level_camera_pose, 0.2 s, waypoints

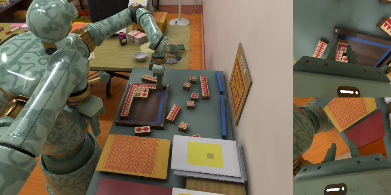R -190 470 393, 0 100 -1, 87 0 -49, 39. L 24 647 807, 0 100 0, -16 0 -99, 30. Base. Camera 1511, -4 68 74, 100 6 0
R453617348500600499587500451039 L506662452500600500484500401030 B500500500

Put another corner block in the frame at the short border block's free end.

R453618348500600500587500451039 L506668452500600500483500401000
